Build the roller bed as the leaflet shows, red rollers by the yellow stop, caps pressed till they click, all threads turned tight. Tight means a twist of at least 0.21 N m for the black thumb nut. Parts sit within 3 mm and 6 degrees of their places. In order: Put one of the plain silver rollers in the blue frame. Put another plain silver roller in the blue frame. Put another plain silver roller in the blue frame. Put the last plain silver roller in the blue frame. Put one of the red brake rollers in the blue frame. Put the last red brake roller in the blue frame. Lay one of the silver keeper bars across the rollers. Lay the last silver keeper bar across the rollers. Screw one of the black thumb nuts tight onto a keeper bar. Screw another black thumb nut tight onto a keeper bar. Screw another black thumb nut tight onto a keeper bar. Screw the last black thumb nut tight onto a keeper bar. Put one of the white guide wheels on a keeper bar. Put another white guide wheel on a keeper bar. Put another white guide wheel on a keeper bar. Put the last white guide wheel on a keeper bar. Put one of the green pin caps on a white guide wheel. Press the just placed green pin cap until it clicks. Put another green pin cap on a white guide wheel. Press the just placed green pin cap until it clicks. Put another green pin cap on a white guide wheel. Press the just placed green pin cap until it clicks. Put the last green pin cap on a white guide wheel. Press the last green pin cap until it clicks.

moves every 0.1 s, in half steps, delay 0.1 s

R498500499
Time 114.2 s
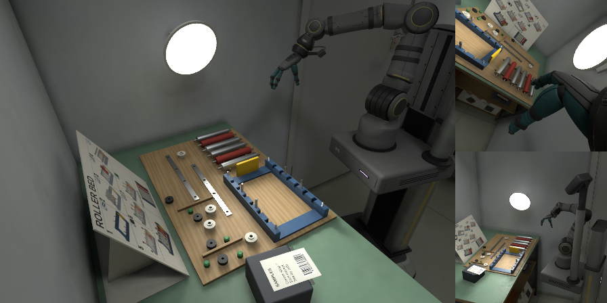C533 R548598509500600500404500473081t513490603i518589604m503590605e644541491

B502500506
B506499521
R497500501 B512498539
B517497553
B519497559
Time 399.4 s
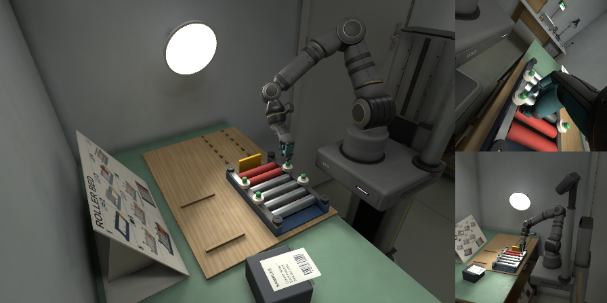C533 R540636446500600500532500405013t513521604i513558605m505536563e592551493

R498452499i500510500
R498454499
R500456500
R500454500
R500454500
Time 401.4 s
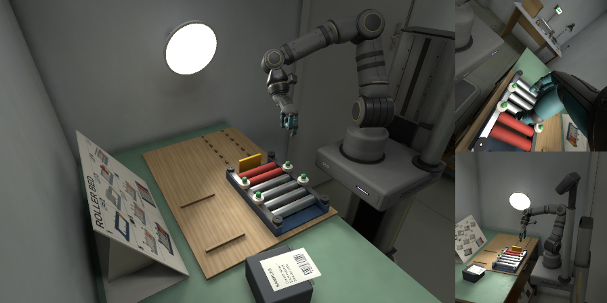C533 R540611446500600500532500405033t512508604i513571605m505536563e602545488

hold
hold
hold
hold
hold
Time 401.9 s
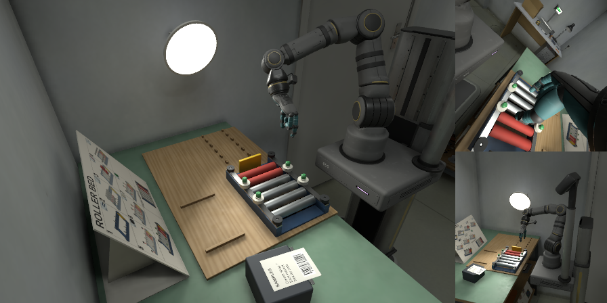C533 R540611446500600500532500405033t512508604i513571605m505536563e602545488

done
